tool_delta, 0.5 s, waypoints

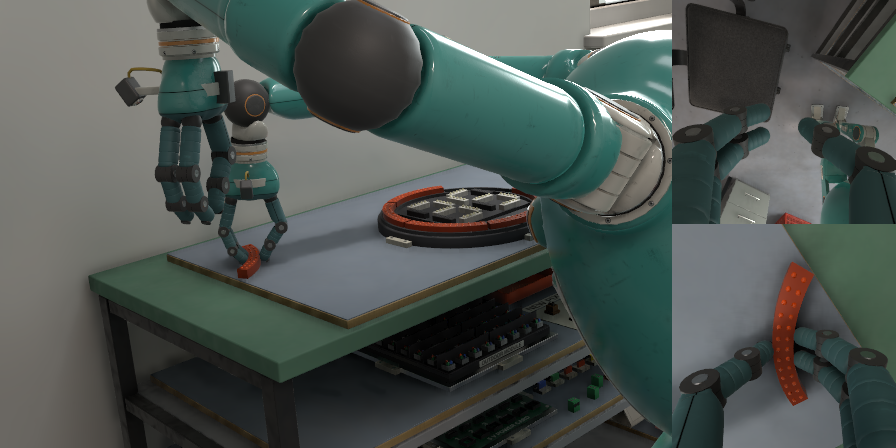R -169 427 1384, -6 100 -2, -100 -7 -7, 16, tips 0 -17 146, 12 16 147, -12 15 148. L -153 223 903, -2 100 -5, 35 5 94, 24, tips 0 21 145, 12 -20 146, -12 -20 146. Base. Camera 463, -2 27 96, 100 9 0

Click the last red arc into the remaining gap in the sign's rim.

R498497490500500500484t500517491i500488494m500487495 L500500500500500500499t500500500i500500500m500500500 B500500500
